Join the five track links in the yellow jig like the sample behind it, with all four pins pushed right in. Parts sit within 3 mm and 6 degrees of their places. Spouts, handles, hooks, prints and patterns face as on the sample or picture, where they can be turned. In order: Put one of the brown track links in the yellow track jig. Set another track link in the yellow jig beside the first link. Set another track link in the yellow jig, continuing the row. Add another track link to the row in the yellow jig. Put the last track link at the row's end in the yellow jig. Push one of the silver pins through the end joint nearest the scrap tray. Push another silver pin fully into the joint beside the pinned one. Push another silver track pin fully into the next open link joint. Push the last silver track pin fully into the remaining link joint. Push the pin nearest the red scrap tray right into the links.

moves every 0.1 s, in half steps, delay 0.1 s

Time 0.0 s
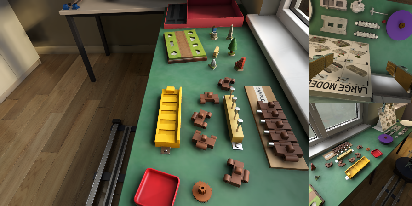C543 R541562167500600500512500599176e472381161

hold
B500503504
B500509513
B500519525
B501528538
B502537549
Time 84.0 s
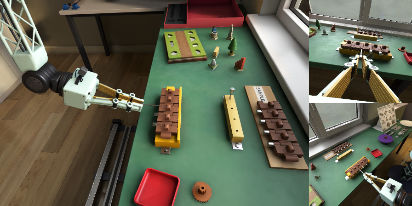C543 R474621376593537490489500401012e396472387

R539510495498500491500
R545510496498500491500
R548508493499498493500
R548504493
R548502493500498497500
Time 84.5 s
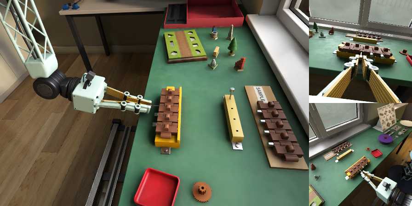C543 R482623375595530490489500401012e402479388

R549502495
R543504497
R535504496
R526504498
R522504498
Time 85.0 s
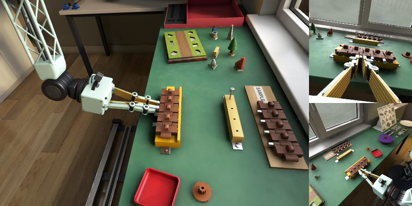C543 R489623374595529490489500401012e409481387

hold
R519502498
R510502500
R503500500
R500500500
R499500498
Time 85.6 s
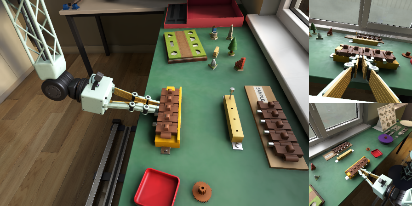C543 R489623374595529490489500401012e409481387

hold
R500500500
hold
hold
hold
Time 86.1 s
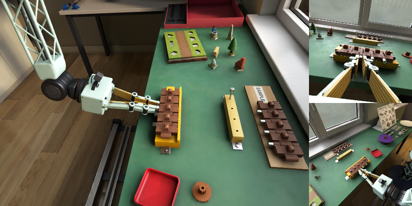C543 R489623374595529490489500401012e409481387

hold
R497500502
hold
hold
R498500501499500498512
hold
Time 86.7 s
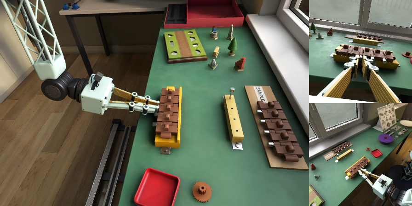C543 R489623374595529490489500401012e409481387

hold
hold
hold
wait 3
R502500499
hold
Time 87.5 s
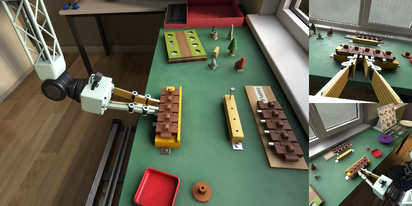C543 R488623374595528489489500401024e409481387

hold
hold
R491500502
R481500502
R478496502
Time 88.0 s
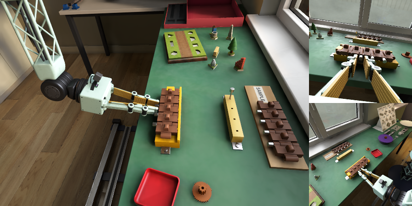C543 R487623375595529489489500401024e408481387

R483496501
R488496501
R496496501
hold
hold
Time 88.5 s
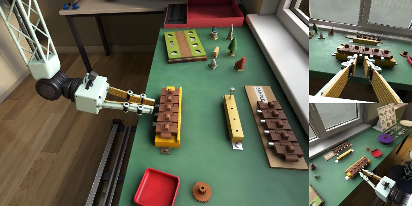C543 R484622375595528489489500401024e404480388

hold
R500500500500500500476
hold
hold
hold
hold
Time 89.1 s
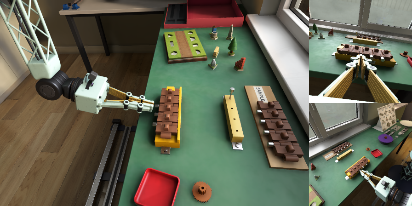C543 R484622375595529489489500401000e404480388

R506500501
R512500499
R518500496
R519500498
R522502498
